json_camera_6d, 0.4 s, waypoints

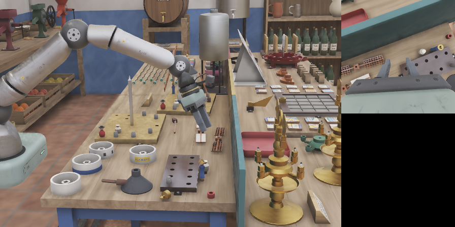R 120 43 1562, 40 91 8, -38 24 -89, 43. Base. Camera 647, -3 -95 -31
{"arm": {"position": [0.120, 0.043, 1.562], "rotation": [0.833, -0.329, -0.444, -0.380, 0.242, -0.893], "gripper": 0.043}, "base": [0.000, 0.000, 0.000]}

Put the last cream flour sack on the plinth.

{"arm": {"position": [0.102, 0.134, 1.476], "rotation": [0.704, -0.346, -0.620, -0.560, 0.265, -0.785], "gripper": 0.043}, "base": [0.000, 0.000, 0.000]}
